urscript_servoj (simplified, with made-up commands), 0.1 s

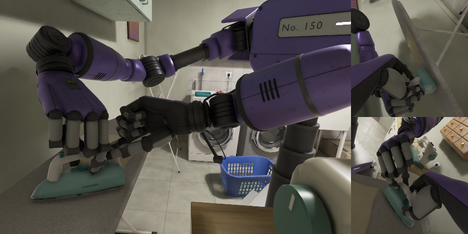R joints 66 30 -44 63 90 -88 -82, 896 -300 855, 17 7 -98, -18 98 3, 26, tips 26 45 217, 37 119 220, 3 76 129, -18 70 116, -37 69 104. L joints 92 2 -118 91 -15 -37 39, 816 -282 877, 92 -23 -33, 24 97 -1, 4, tips 28 -59 217, 40 -104 219, 8 -75 120, -18 -71 108, -37 -70 97. Torso joints 414. Camera 1043 200 1132, -67 -68 -29, -72 69 4
right: servoj([1.1590, 0.5168, -0.7644, 1.0937, 1.5771, -1.5316, -1.4231])
right: rq_move(215)
right: set_thumb([0.026, 0.045, 0.217])
right: set_index([0.037, 0.119, 0.220])
right: set_middle([0.003, 0.076, 0.129])
right: set_ring([-0.018, 0.070, 0.116])
right: set_little([-0.037, 0.069, 0.104])
left: servoj([1.6114, 0.0342, -2.0534, 1.5891, -0.2684, -0.6532, 0.6757])
left: rq_move(249)
left: set_thumb([0.028, -0.059, 0.217])
left: set_index([0.040, -0.104, 0.219])
left: set_middle([0.008, -0.075, 0.120])
left: set_ring([-0.018, -0.071, 0.108])
left: set_little([-0.037, -0.070, 0.097])
set_torso([0.414])

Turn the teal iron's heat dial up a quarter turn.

right: servoj([1.1593, 0.5167, -0.7643, 1.0921, 1.5771, -1.5319, -1.4241])
right: set_thumb([0.026, 0.044, 0.218])
right: set_index([0.035, 0.118, 0.219])
right: set_middle([0.002, 0.076, 0.130])
left: servoj([1.6216, 0.0270, -2.0689, 1.5870, -0.2681, -0.6501, 0.6875])
left: rq_move(255)
left: set_thumb([0.030, -0.093, 0.205])
left: set_index([0.035, -0.072, 0.206])
left: set_middle([0.010, -0.075, 0.115])
left: set_ring([-0.018, -0.072, 0.103])
left: set_little([-0.037, -0.071, 0.093])
